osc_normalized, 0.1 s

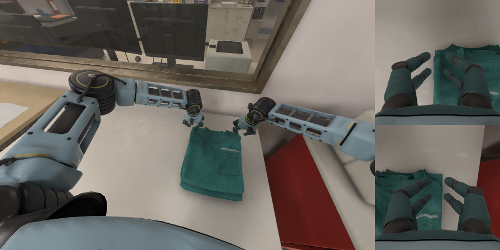R 588 -149 140, 31 2 -95, 7 -100 0, 25, tips 19 -21 131, 19 21 131, -19 21 131, -19 -21 131. L 570 104 140, 31 2 -95, 6 -100 0, 26, tips 19 21 131, 19 -21 131, -19 -20 131, -19 21 131. Base. Head 15 50. Camera 129 20 660, 62 17 -77, 26 -97 0

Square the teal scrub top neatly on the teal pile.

[-0.002, -0.002, -0.033, 0.000, 0.000, 0.000, 0.54, 0.000, 0.000, 0.000, 0.000, 0.000, 0.000, 0.000, 0.000, 0.000, 0.000, 0.000, 0.000, 0.000, 0.002, -0.036, 0.000, 0.000, 0.000, 0.54, 0.000, 0.000, 0.000, 0.000, 0.000, 0.000, 0.000, 0.000, 0.000, 0.000, 0.000, 0.000, 0.000, 0.000, 0.000, 0.000, 0.000]
